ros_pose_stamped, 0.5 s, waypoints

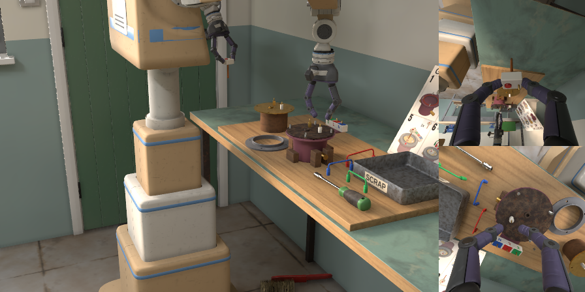R 367 -340 159, 0 -1 -100, -46 89 -1, 26, tips 0 -23 146, 0 19 147. L 331 269 218, 13 -46 -88, 97 26 0, 31, tips 0 24 146, 0 -23 146. Base. Camera -440 -1599 591, 34 88 -34, 93 -37 -1
right_pose: {position: {x: 0.3670, y: -0.3402, z: 0.1593}, orientation: {x: -0.235, y: 0.972, z: -0.003, w: 0.001}}
right_gripper: {position: 0.0259}
right_thumb: {thumb_x: 0.0000, thumb_y: -0.0234, thumb_z: 0.1461}
right_index: {index_x: 0.0000, index_y: 0.0190, index_z: 0.1466}
left_pose: {position: {x: 0.3315, y: 0.2693, z: 0.2185}, orientation: {x: 0.590, y: 0.769, z: -0.151, w: 0.197}}
left_gripper: {position: 0.0306}
left_thumb: {thumb_x: 0.0000, thumb_y: 0.0240, thumb_z: 0.1456}
left_index: {index_x: 0.0000, index_y: -0.0232, index_z: 0.1464}
base: {forward: 0.0000, left: 0.0000, turn_left: 0.000}

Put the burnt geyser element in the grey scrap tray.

right_pose: {position: {x: 0.3670, y: -0.3399, z: 0.1592}, orientation: {x: -0.235, y: 0.972, z: -0.003, w: 0.001}}
right_gripper: {position: 0.0199}
right_thumb: {thumb_x: 0.0000, thumb_y: -0.0185, thumb_z: 0.1457}
right_index: {index_x: 0.0000, index_y: 0.0175, index_z: 0.1461}
left_pose: {position: {x: 0.3316, y: 0.2690, z: 0.2187}, orientation: {x: 0.590, y: 0.769, z: -0.151, w: 0.198}}
left_gripper: {position: 0.0157}
left_thumb: {thumb_x: 0.0000, thumb_y: 0.0122, thumb_z: 0.1418}
left_index: {index_x: 0.0000, index_y: -0.0071, index_z: 0.1408}
base: {forward: 0.0000, left: 0.0001, turn_left: 0.000}
